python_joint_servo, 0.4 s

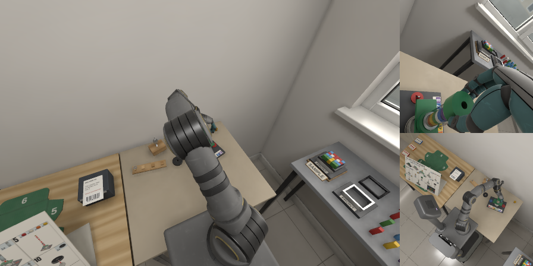R joints -23 38 -33 86 -17 74 118, 486 -113 185, 1 -4 -100, -45 -89 3, 33, tips 12 16 104, 17 62 106, 3 62 106. Torso joints 578. Base. Camera 13 127 749, 62 -27 -74, -40 -92 0
arm.servo_j([-0.398, 0.671, -0.570, 1.500, -0.301, 1.300, 2.061])
arm.gripper.move(0.033)
arm.move_thumb(0.012, 0.016, 0.104)
arm.move_index(0.017, 0.062, 0.106)
arm.move_middle(0.003, 0.062, 0.106)
torso.move(0.578)
base.move(0.000, 0.000, 0.000)

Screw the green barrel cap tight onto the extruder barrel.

arm.servo_j([-0.332, 0.793, -0.581, 1.309, -0.161, 1.512, 2.208])
arm.gripper.move(0.018)
arm.move_thumb(0.014, 0.037, 0.099)
arm.move_index(0.017, 0.048, 0.102)
arm.move_middle(0.003, 0.054, 0.103)
